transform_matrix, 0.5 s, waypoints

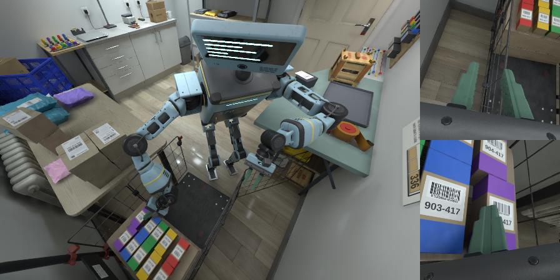R 437 -620 613, 13 -80 -58, -46 -57 68, 0. L 530 -107 888, 41 -54 -73, -79 -61 0, 29. Base. Camera 724 -332 1490, -61 18 -77, 30 95 -2
right matrix: 0.878 -0.462 0.126 0.437 -0.182 -0.566 -0.804 -0.620 0.443 0.683 -0.581 0.613; gripper: 0.000
left matrix: 0.451 -0.790 0.415 0.530 -0.578 -0.613 -0.538 -0.107 0.680 0.003 -0.734 0.888; gripper: 0.029
base: 0.000 0.000 0.000

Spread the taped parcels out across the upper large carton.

right matrix: 0.879 -0.459 0.125 0.421 -0.185 -0.571 -0.800 -0.634 0.439 0.680 -0.587 0.625
left matrix: 0.451 -0.790 0.415 0.530 -0.579 -0.613 -0.538 -0.107 0.679 0.002 -0.734 0.888
